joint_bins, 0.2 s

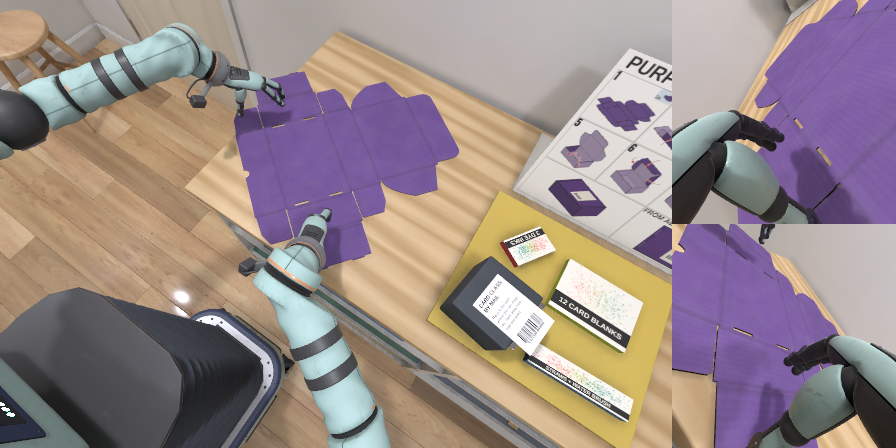R joints 35 47 -40 121 49 -86 72, 478 -149 849, 10 3 -99, 96 27 10, 81, tips 13 -10 103, 18 89 104, 3 90 105. L joints 60 32 -37 59 82 -60 -3, 672 144 850, 8 -7 -99, -76 64 -10, 81, tips 13 10 103, 18 -89 104, 3 -90 105. Torso joints 237. Base. Camera 328 -293 1440, 32 20 -93, 56 -83 1

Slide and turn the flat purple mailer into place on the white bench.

128 128 128 128 128 128 128 255 128 128 128 128 128 128 128 128 128 129 126 127 125 127 128 127 255 128 128 128 128 128 128 128 128 128 128 128 128 128
